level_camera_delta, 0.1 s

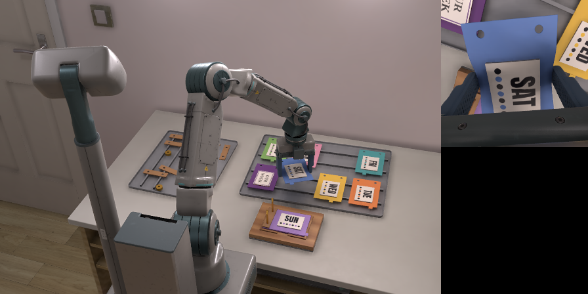R 161 1170 1440, -1 100 -1, 99 2 14, 87. Base. Camera 1285, -4 59 80, 100 6 0

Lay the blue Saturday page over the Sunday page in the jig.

R485500449498455500499
